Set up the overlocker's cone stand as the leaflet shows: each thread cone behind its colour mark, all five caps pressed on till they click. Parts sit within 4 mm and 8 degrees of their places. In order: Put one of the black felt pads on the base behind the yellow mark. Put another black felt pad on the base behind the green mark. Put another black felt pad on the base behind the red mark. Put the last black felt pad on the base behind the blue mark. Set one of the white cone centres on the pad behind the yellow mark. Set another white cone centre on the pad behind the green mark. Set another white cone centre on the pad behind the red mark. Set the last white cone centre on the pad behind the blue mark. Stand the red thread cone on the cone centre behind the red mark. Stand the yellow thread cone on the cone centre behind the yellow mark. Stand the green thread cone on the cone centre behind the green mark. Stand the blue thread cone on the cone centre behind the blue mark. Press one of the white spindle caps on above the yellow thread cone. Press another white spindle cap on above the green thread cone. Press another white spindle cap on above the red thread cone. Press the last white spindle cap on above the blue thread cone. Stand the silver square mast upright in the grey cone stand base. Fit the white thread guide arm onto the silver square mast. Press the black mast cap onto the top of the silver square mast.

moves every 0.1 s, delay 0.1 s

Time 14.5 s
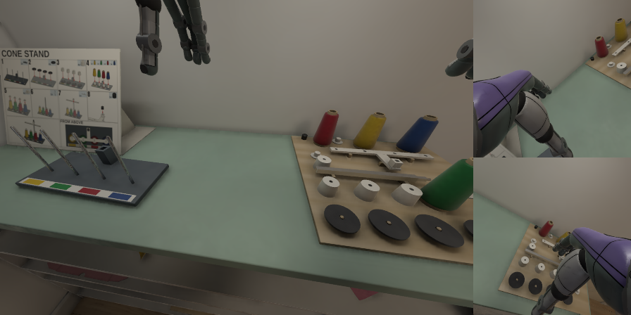C536 R549504277500600500532500595096t515488623i521606624m504606625r487607622e603494234 L482505311500600500468500405096t515512623i521394624m504394625r487393622e412500293 E519536

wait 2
R500501500 L500501500
Re501498499 Le498498499
Re502496498 Le497496499
Re503495497 Le496495498
Re503495497 Le496495498
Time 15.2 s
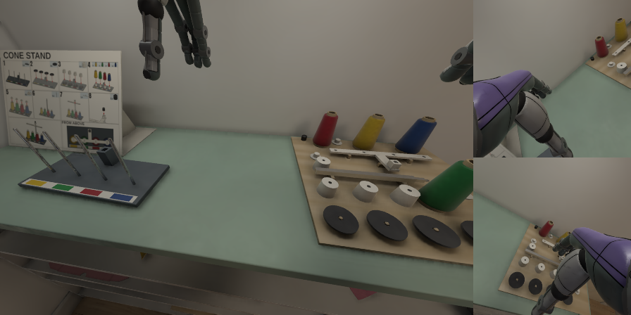C537 R549506277500600500532500595096t515488623i521606624m504606625r487607622e604495234 L482507312500600500468500405096t515512623i521394624m504394625r487393622e412501293 E519536

Re503494497 L500501501e495494498
Re503493496 Le495493497
Re503493496 Le494492497
Re504492495 Le494491496
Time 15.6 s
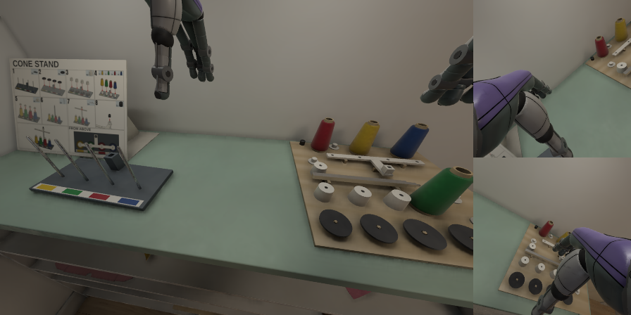C536 R550512279500600500532500595096t515488623i521606624m504606625r487607622e606498234 L483513314500600500468500405096t515512623i521394624m504394625r487393622e410504294 E519536

Re504491495 Le494490496
R500501500e504490495 Le494490496
Re504490495 Le493489496
Re504490495 Le494489496
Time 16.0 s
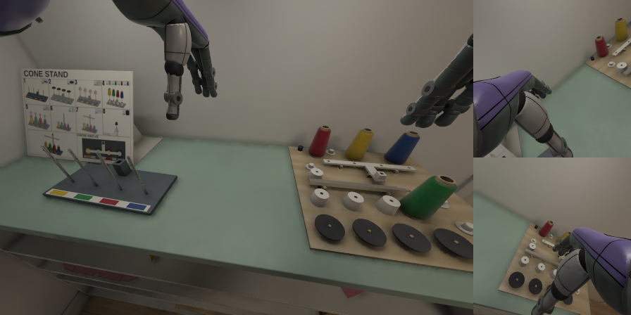C536 R551520281500600500532500595096t515488623i521606624m504606625r487607622e608502234 L483521316500600500468500405096t515512623i521394624m504394625r487393622e408508295 E519536

Re503489495 Le494488496
Re503490495 Le494489496
Re503490496 Le495489496
Re503490496 Le495489497
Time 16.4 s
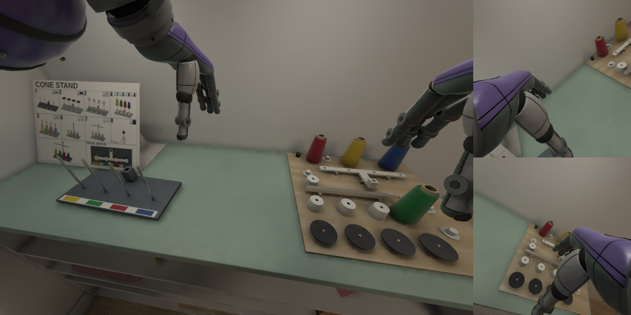C536 R551529284500600500532500595096t515488623i521606624m504606625r487607622e610506234 L484530318500600500468500405096t515512623i521394624m504394625r487393622e406512295 E519536

Re503489496 Le495488497
Re503489496 Le495488496
Re502489496 Le495488496
Re502490496 Le496488497
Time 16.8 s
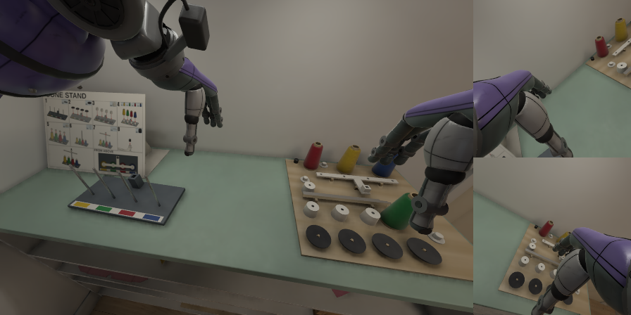C536 R552538285500600500532500595096t515488623i521606624m504606625r487607622e612511234 L485539320500600500468500405096t515512623i521394624m504394625r487393622e405516296 E519536

Re502490497 Le496489497
Re502489497 Le496488497
Re502488496 Le496486496
R500500500e501489496 Le497487497
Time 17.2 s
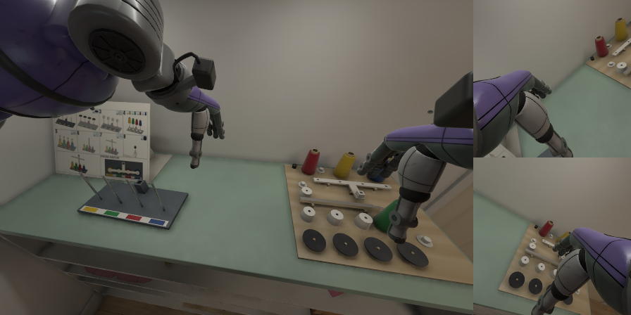C537 R553547287500600500532500595096t515488623i521606624m504606625r487607622e613515235 L485548322500600500468500405096t515512623i521394624m504394625r487393622e404519296 E519536

Re501490497 Le497488497
Re501491497 L500499500e497490498
Re501491497 Le498490498
hold
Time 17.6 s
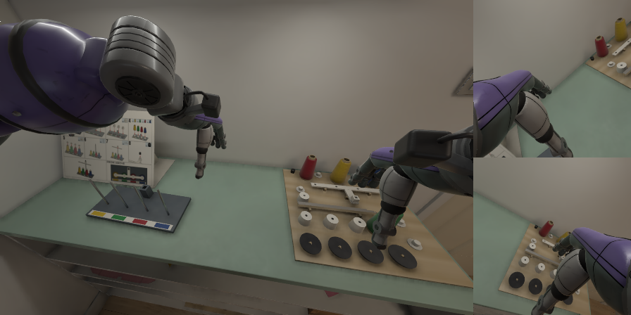C536 R553555289500600500532500595096t515488623i521606624m504606625r487607622e614519235 L486556324500600500468500405096t515512623i521394624m504394625r487393622e403522296 E519536

R500499500e500495498 L500499500e499493499
Re500495498 Le498494499
hold
R500500499
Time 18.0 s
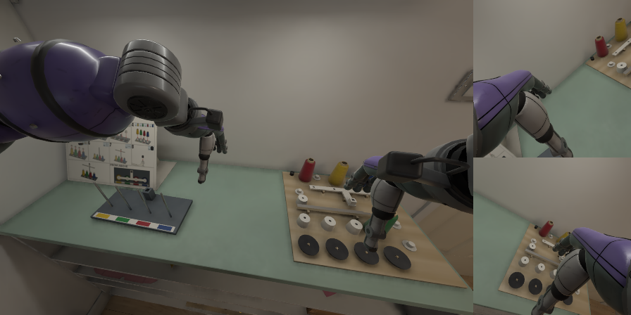C537 R554559290500600500532500595096t515488623i521606624m504606625r487607622e615520236 L486560324500600500468500405096t515512623i521394624m504394625r487393622e403523297 E519536

hold
hold
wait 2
L500499500 B502502505
B505507517
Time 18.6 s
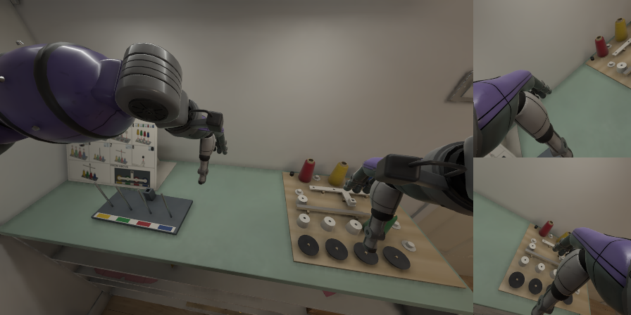C536 R554560290500600500532500595096t515488623i521606624m504606625r487607622e615521236 L486561325500600500468500405096t515512623i521394624m504394625r487393622e403524297 E519536

B509513534
B513519548
B517524559
B519527567
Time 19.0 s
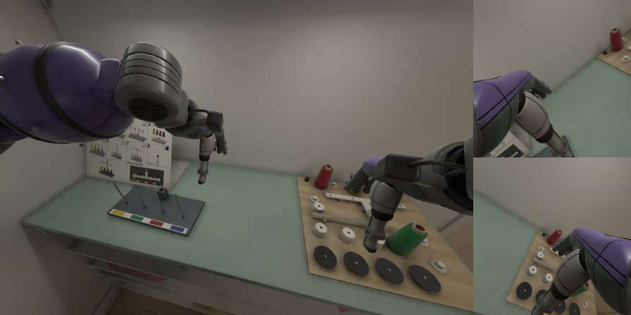C536 R554560290500600500532500595096t515488623i521606624m504606625r487607622e613521240 L486560325500600500468500405096t515512623i521394624m504394625r487393622e400524296 E518536

B520528570
B520529572
B518527566
B516524559
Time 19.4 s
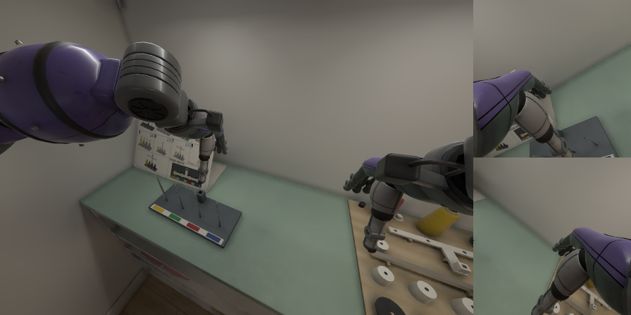C537 R554560290500600500532500595096t515488623i521606624m504606625r487607622e615520236 L486561325500600500468500405096t515512623i521394624m504394625r487393622e403524297 E519536

B513519547
B509513534
B505507518
hold
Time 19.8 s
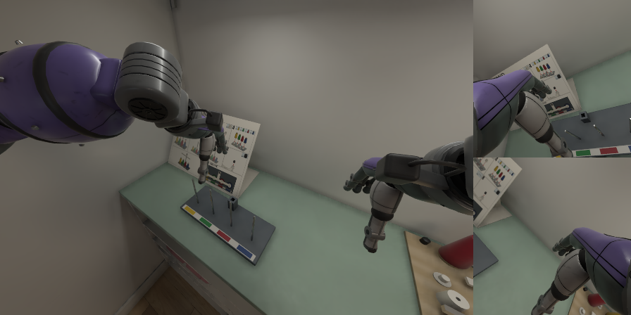C537 R554560290500600500532500595096t515488623i521606624m504606625r487607622e615520235 L486561325500600500468500405096t515512623i521394624m504394625r487393622e403524296 E519536

hold
hold
hold
hold
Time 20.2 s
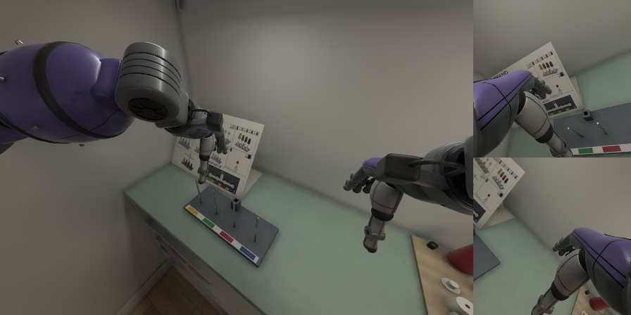C536 R554560290500600500532500595096t515488623i521606624m504606625r487607622e615520236 L486560325500600500468500405096t515512623i521394624m504394625r487393622e403524297 E519536

E498500
E482503
E453509
E419516
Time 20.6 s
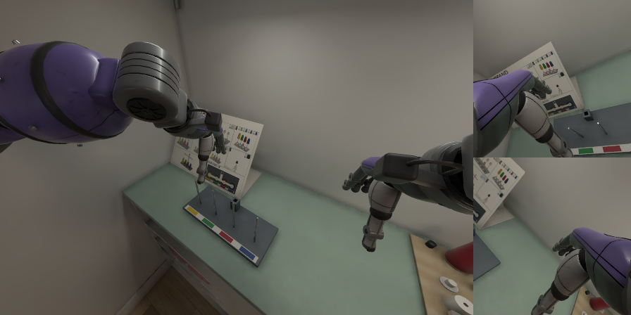C537 R553560290500600500532500595096t515488623i521606624m504606625r487607622e615520236 L486561325500600500468500405096t515512623i521394624m504394625r487393622e403524296 E518536

E390522
E375525
E375525
E393521
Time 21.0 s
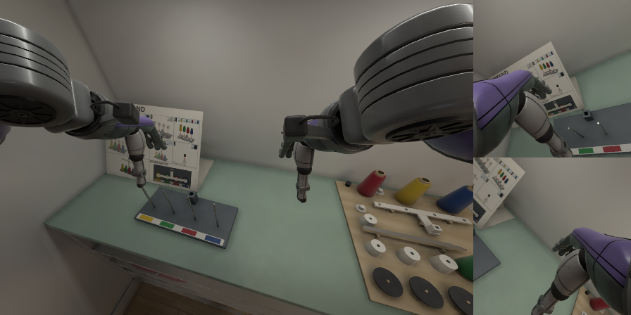C540 R529558305500600500498500600096t515488623i521606624m504606625r487607622e605519275 L453559314500600500503500400096t515512623i521394624m504394625r487393622e385522260 E498540

E424515
hold
hold
hold
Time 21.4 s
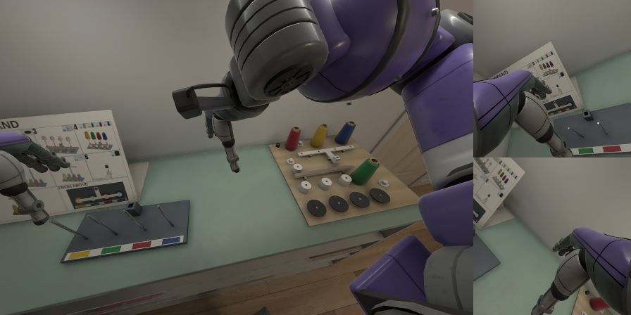C546 R492556311500600500454500589096t515488623i521606624m504606625r487607622e573517318 L420557286500600500546500411096t515512623i521394624m504394625r487393622e383520207 E472546

hold
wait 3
Rm500499500
Ri498500500m500485500r500492501
Ri496500500m500453485r500462496
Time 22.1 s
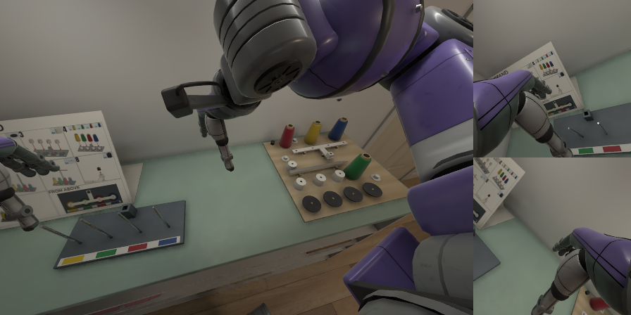C546 R490556311500600500452500588096t515488623i521606624m504605625r487606622e571517319 L419557284500600500548500412096t515512623i521394624m504394625r487393622e383520204 E471546

Ri495500500m501446465r502438471
Rm502461454r502449450
Ri498500500m502484466r503475455
Rr501496475
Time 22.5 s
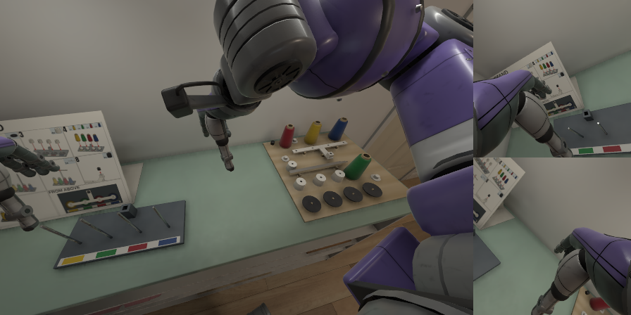C546 R490556311500600500452500588072t515488623i516604624m505546584r490541582e571517319 L419557284500600500548500412096t515512623i521394624m504394625r487393622e383520204 E471546

hold
Rr500501496
R504503503500499500500t500505501i500495501 L498502497501500498500
R511507509499497501500t500511502i500489502 L493504490503500495500
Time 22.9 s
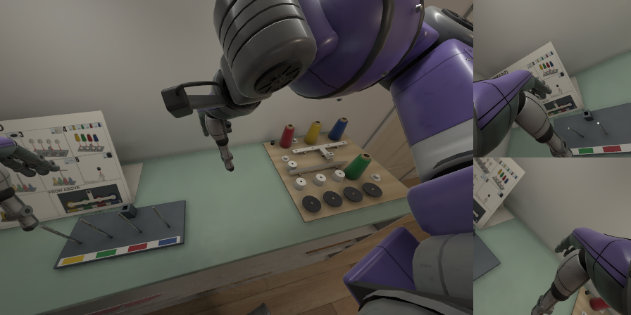C546 R490556311500600500452500588071t515488623i515605624m506543575r490540567e571517319 L419557284500600500548500412096t515512623i521394624m504394625r487393622e383520204 E471546

R521513516498494503500t500512501i500488501 L488507482505499492500
R530518523498491504500t500512500i500489500 L483510475507499488500
R536522525498489504500t500509501i500491501m500500499r500500499 L480512471508499485500
R538524526497488504500t500499500i500499500r500499500 L478514469508499484500
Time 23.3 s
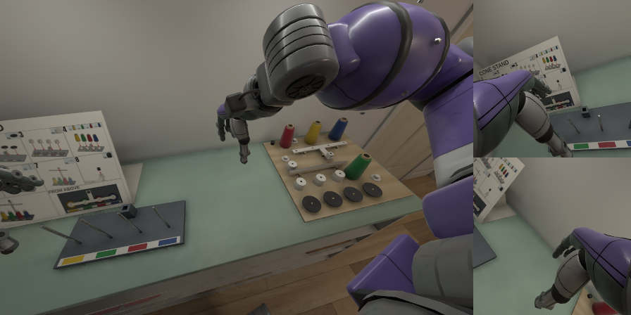C546 R500563319496600497443500582048t515503625i515590625m506543575r490540566e587524312 L413560276515599508549500413096t515512623i521394624m504394625r487393622e383525188 E471546

R539525524497487504500t500501500i500499500r500500501 L477514469509499484500
R541526522497487504500t500514499i500486499m500500499r500500499 L477514469509499485500
R541526517496488504500t500499500i499500500m500500501r500501500 L478514469509499485500
R542527514496487504500t500501500i500501500m500500501 L478514469509498485500e530507459
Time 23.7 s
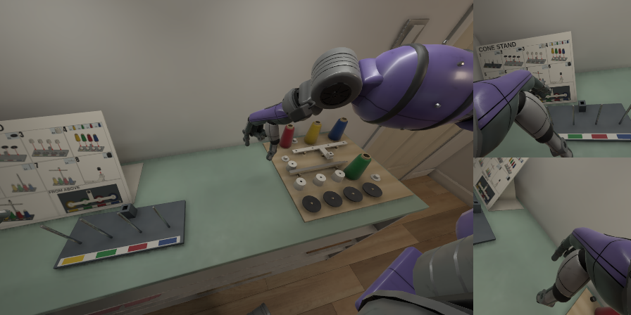C546 R517574328492599491429500570036t515511625i515580626m506543574r490540566e608530293 L405566264536591521550500413096t515512623i521394624m504394625r487393622e394530160 E471546

R543528508496486504500t500495500i500507500r500500501 L477514469509498485500e528509466
R543528500496486504500t500499499e514501472 L478514470509499485500e523510474
R542527491496487503500e512502474 L478515470509499485500e520512481
R539526483496488502500 L478515470509499485500
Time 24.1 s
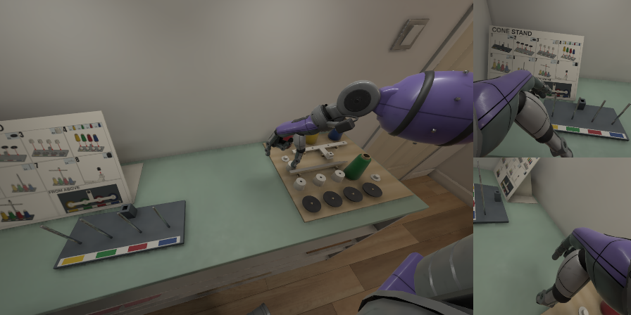C546 R533584330488598483417500557043t515507625i515587626m506543575r490540566e616530279 L397571252553578532552500415096t515512623i521394624m504394625r487393622e406533144 E471546

R537525477496488502500 L479514470509499485500
R536526473495488502500 L480514470509499485500
R533526473495489501500 L483513475508499488500
R532529474496490501500e504503485 L487510481506499491500
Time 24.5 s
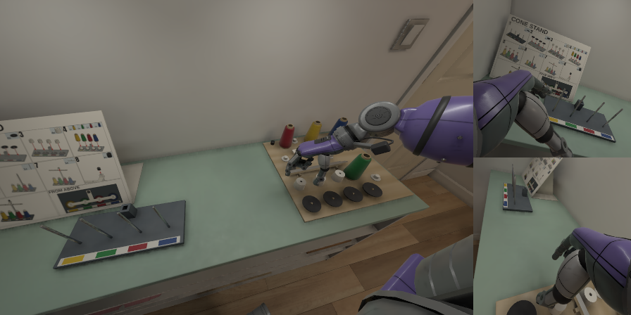C546 R551597319488596474408500540044t515506624i515587626m506543575r490540566e620530268 L387577238569557544554500416096t515512623i521394624m504394625r487393622e412540140 E471546

R525528480497491501500e503505490 L492506489503500494500
R515524488498494500500
R508516494
R503507498 L500500500500500500500
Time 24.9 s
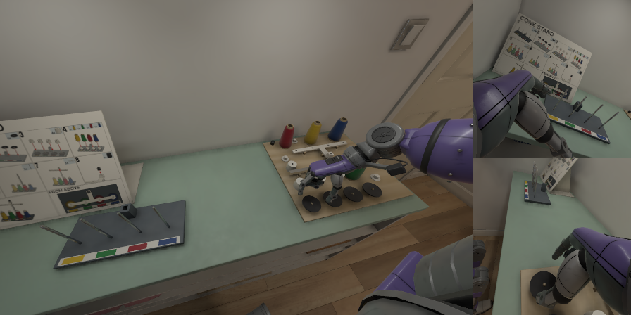C546 R561608311490595469405500530044t515506624i515587626m506543575r490540566e621531264 L384579234573550547554500416096t515512623i521394624m504394625r487393622e413543140 E471546

hold
R500500500
R500500500
R501505500
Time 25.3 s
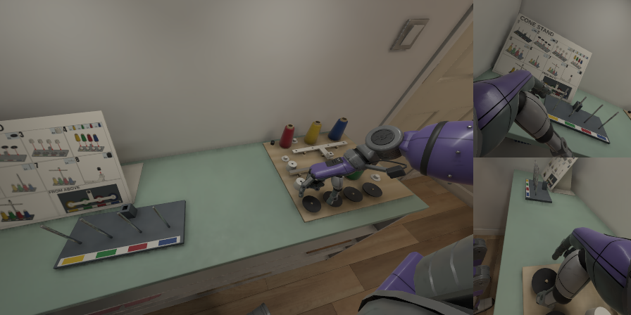C546 R561608311491595469405500530044t515506624i515587626m506543575r490540566e621531264 L384579234573550547554500416096t515512623i521394624m504394625r487393622e413543140 E471546

R502513500
R502518501500500501500
R501517501
R500512500500500500500
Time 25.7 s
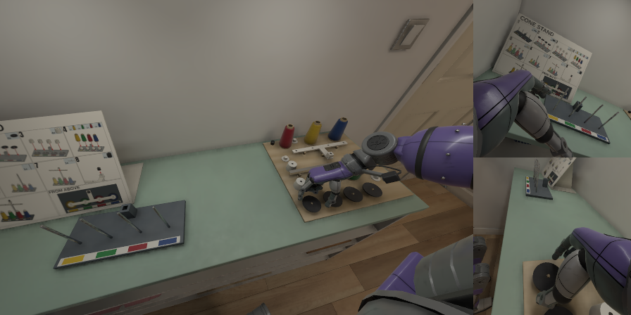C546 R562614311490594469404500530044t515506624i515587626m506543575r490540566e621532266 L384579234573550547554500416096t515512623i521394624m504394625r487393622e413543139 E471546

hold
R500501500
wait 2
Rt500506500i500497499
hold
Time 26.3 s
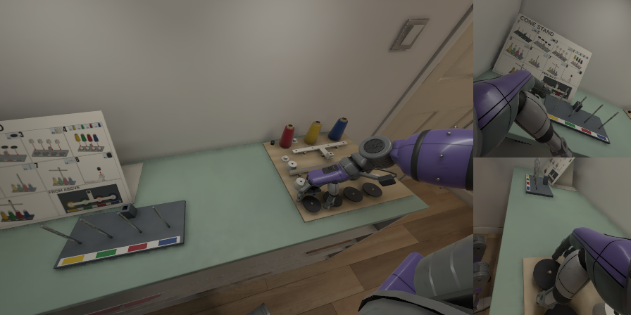C546 R562616311490595469404500530044t515506624i515587626m506543575r490540566e620532268 L384579234573550547554500416096t515512623i521394624m504394625r487393622e413543139 E471546

Rt500505500i500495500
Rt500504500i500494500
Rt500504500i500494500
Ri500495500
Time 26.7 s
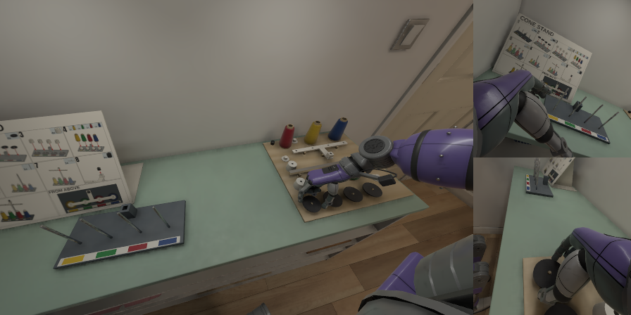C546 R562616311490595469404500530035t515512624i515581625m506543575r490540566e620532268 L384579234573550547554500416096t515512623i521394624m504394625r487393622e413543139 E471546

Rt500499500i500499500
Rt500504500i500495500m500500499r500500499
Rt500509499i501490499m500500497r500500497
Rt500511499i501488499
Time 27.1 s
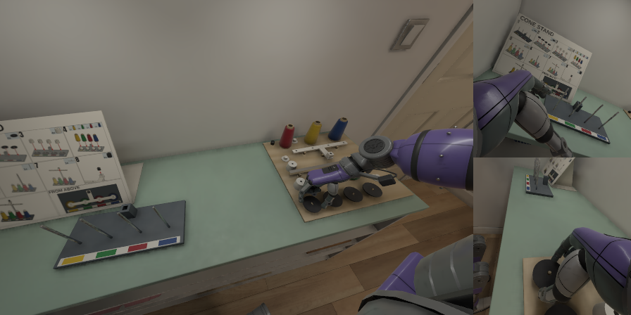C546 R562616311490595469404500530032t515514624i515580625m506543574r490540566e620532268 L384579234573550547554500416096t515512623i521394624m504394625r487393622e413543139 E471546

Rm500500497r500500497
R500499500t500511499i501487499m500500497r500500497
R500494500t501511499m500500497r500500497
R500486500m500500497r500500497
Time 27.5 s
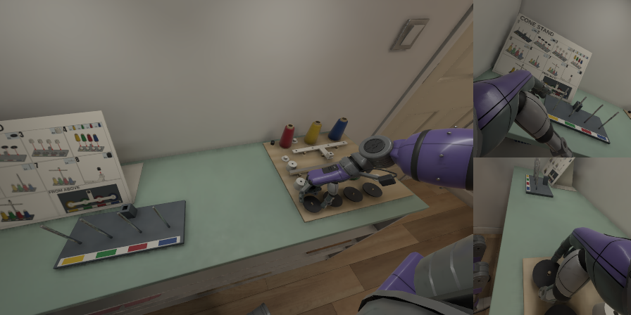C546 R562616311490595469404500530031t515515624i515579625m506544570r490540562e620532268 L384579234573550547554500416096t515512623i521394624m504394625r487393622e413543139 E471546

R500474499
R498460499m500500497r500501497
R486456497500499500500
R469463495500498500500m500500497r500501498
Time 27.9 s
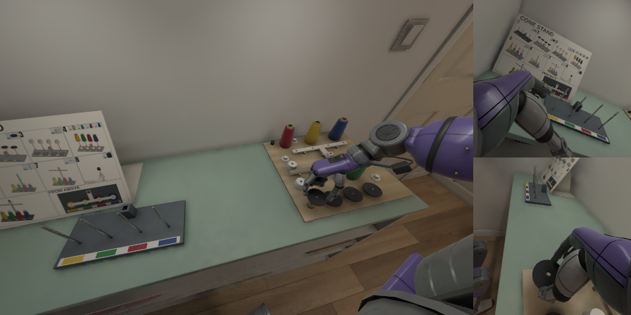C546 R561605311490595469405500530031t515514624i515578626m506544567r490541559e622530263 L384579234573550547554500416096t515512623i521394624m504394625r487393622e413543139 E471546

R455473493e498501511
R449481492499498500500m500501498r500501499e494503523
R446486491e492502529
R445489490500498501500
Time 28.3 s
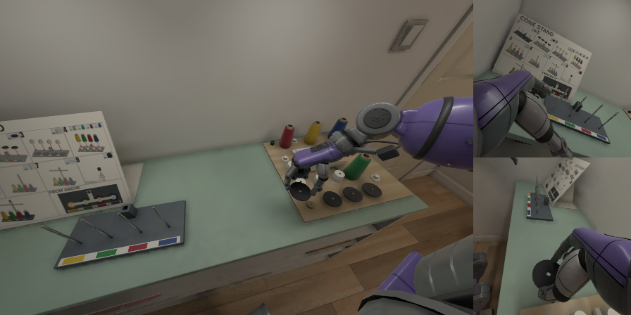C546 R541592308492595469404501527032t515514624i515578626m506544563r490542556e621530267 L384579234573550547554500416096t515512623i521394624m504394625r487393622e413543140 E471546

R444491490500498501500
R445492491500498501500
R444493490500498500500
R446493490500498500500
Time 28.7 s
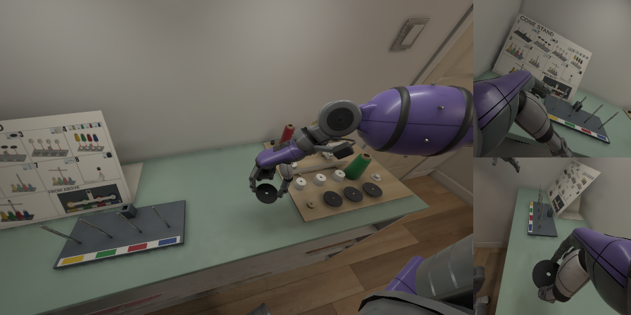C546 R520588304492595468403500524032t515514624i515578626m506545563r490542556e613531285 L384579234573550547554500416096t515512623i521394624m504394625r487393622e413543139 E471546

R444492490500498501500e462503547
R444492491500498501500
R446493491
R444493490500499501500
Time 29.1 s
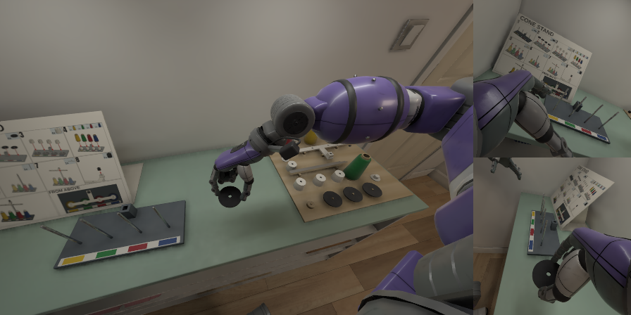C546 R493584300494594468402501520032t515514624i515578626m506545563r490542556e597533305 L384579234573550547554500416096t515512623i521394624m504394625r487393622e413543140 E471546

R446493491500498501500e445499531
R445493491500498500500e441496528 Le501504501
R446493491501499500500e441497521
R445493491501499501500e440497515
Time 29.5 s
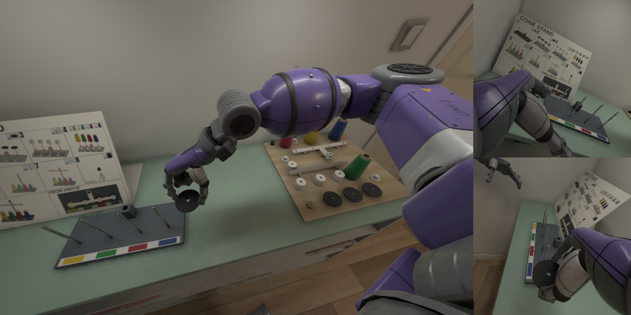C546 R469581296495594467401501517032t515514624i515578626m506545563r490542556e573533320 L384579234573550547554500416096t515512623i521394624m504394625r487393622e413544139 E471546

R444492491500498501500e440496510
R446493492500498500500e442497505
R446493492500498501500e443497500
R445493491
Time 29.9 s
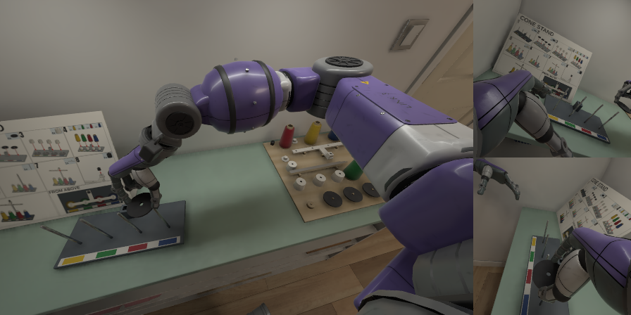C546 R448579292496594467401501514032t515514624i515578626m506545563r490542556e547531325 L384579234573550547554500416096t515512623i521394624m504394625r487393622e413544140 E471546

R444493491501499501500
R444494492501498500500
R444495492500498500500e447499483
R444498492500498501500e446500478
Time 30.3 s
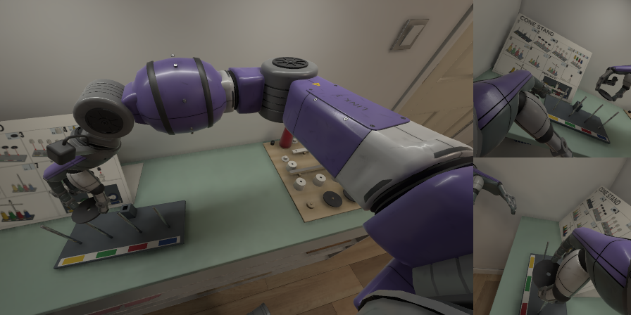C546 R424576288497595467401501511032t515514624i515578626m506545563r490542556e522531321 L384579234573550547554500416096t515512623i521394624m504394625r487393622e413544140 E471546

R446504493
R447511493501499501500
R458518494
R475522497501499501500
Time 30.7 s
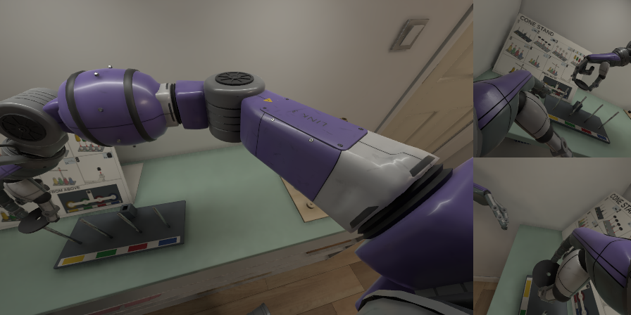C546 R398578283498594467400501508032t515514624i515578626m506545563r490542556e500533310 L384579234573550547554500416096t515512623i521394624m504394625r487393622e413544140 E471546

R490519501
hold
R500502502
hold
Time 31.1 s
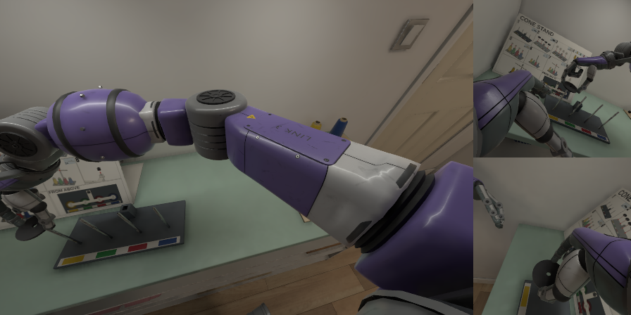C546 R393584283498595468400500507032t515514624i515578626m506545563r490542556e493538304 L384579234573550547554500416096t515512623i521394624m504394625r487393622e413544139 E471546

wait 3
R500500501
Rt499512498r500501499
hold
hold
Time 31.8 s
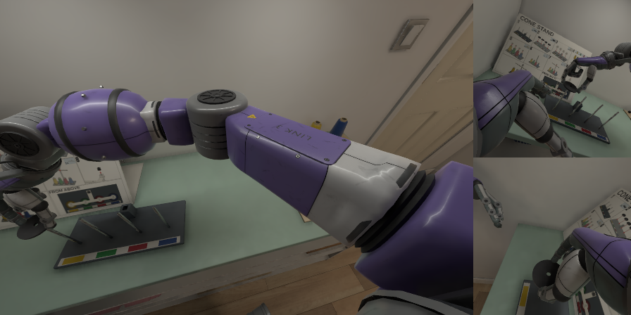C546 R393584283497595468400500507032t515514624i515578626m506545563r490543556e493538305 L384579234573550547554500416096t515512623i521394624m504394625r487393622e413544140 E471546

R500503501
R499507502t501512499
R498516502
R499527501e499512497
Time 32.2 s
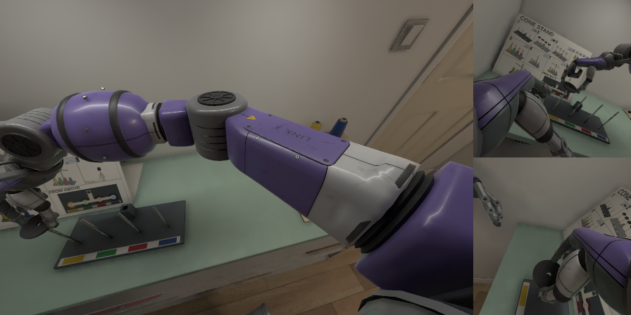C546 R393585284498595468400500507032t514514624i515578626m506545563r490543555e493539304 L384579234573550547554500416096t515512623i521394624m504394625r487393622e413544140 E471546

R500541500e499519495
R500550500e498527492
R500547500e498527490
R500540500e498523489
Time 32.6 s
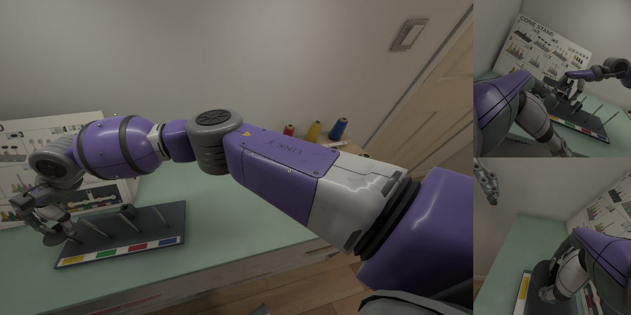C546 R393601284498595468400500507032t514514624i515578626m506545563r490543555e492547302 L384579234573550547554500416096t515512623i521394624m504394625r487393622e413544139 E471546

R500529500e498516491
R500521500
R500511500
Rt502512499i501488498
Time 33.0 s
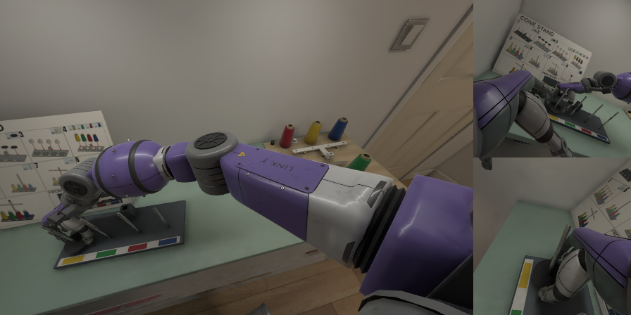C546 R393614284498595468400500507032t514514624i515578626m506545563r490543555e491555298 L384579234573550547554500416096t515512623i521394624m504394625r487393622e413544139 E471546

hold
hold
R500500500500501500500t500507500i500494500
R500500500500502500500t499500500i500501500
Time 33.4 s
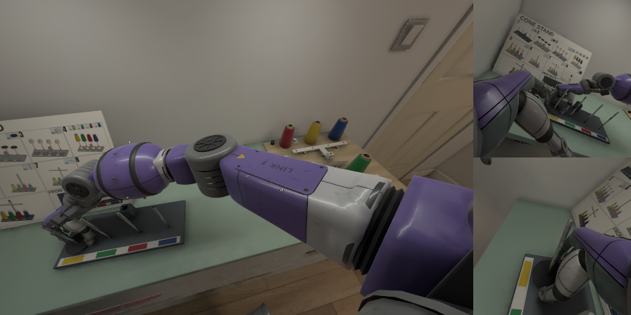C546 R393616284498595468400500507032t515514624i515577625m506545563r490543555e491555298 L384579234573550547554500416096t515512623i521394624m504394625r487393622e413544139 E471546

R500500500500502500500t499499500i500501500
R500500500500502500500t499499500i500501500
R500500500500502500500t500498500i501502500
R500498500500502500500t500497500i500503500
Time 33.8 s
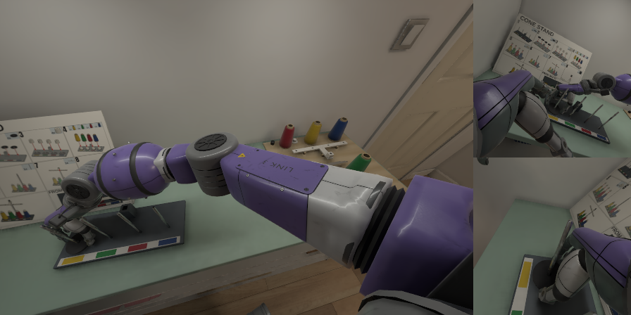C546 R393616284497595468401500510035t515512625i514580626m506545563r490543555e492555298 L384579234573550547554500416096t515512623i521394624m504394625r487393622e413544139 E471546

R500488500t500492500i500508500m500499504r500498504e503499504
R500475500t500494500m500500506r500497506
R500461500t500497500m500500506r500498508
R500449500m500500506
